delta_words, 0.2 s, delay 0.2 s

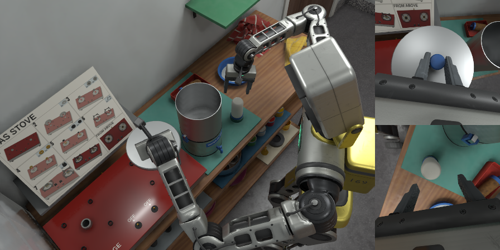R 102 1094 863, -14 99 -9, -99 -13 3, 79. L -198 917 540, -29 75 60, 90 0 43, 29. Base. Camera 1276, -8 84 54, 100 9 0

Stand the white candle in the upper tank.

R right 4 down 5 near 18 tipaway 5 ccw 7 tipright 7 L right 0 tipaway 0 close 10 B500500500
